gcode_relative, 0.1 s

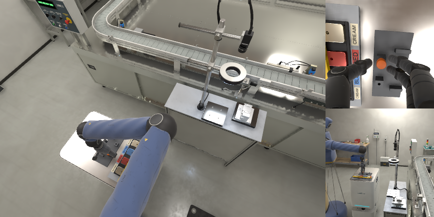R 612 7 4, 0 1 -100, 30 95 1, 36, tips 0 -30 177, 15 29 179, -15 29 178. Base. Camera 361 -469 1111, 49 12 -86, 13 -99 -7

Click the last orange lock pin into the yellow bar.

G91 G1 X0.0 Y0.0 Z0.0 A0.0 B0.0 C0.0 S14.4
M100 (thumb) 0.0 4.0 0.0
M100 (index) 0.0 -3.0 0.0
M100 (middle) 0.0 -3.0 0.0
